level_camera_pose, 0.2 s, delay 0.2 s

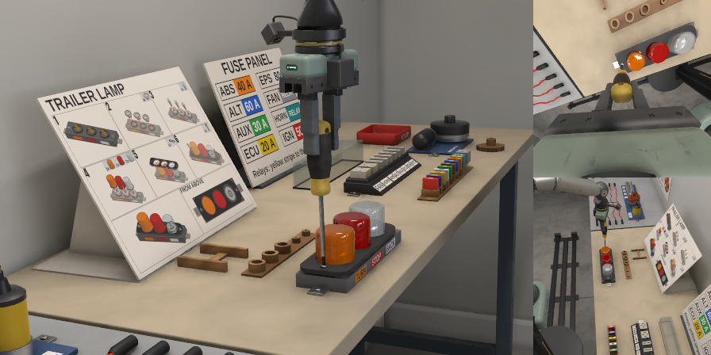R 65 220 1126, 0 100 0, 67 0 74, 31. Camera 425, -1 23 97, 100 4 0
R516555532500600500567500574031

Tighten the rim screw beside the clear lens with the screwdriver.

R516556532500600500574500567023
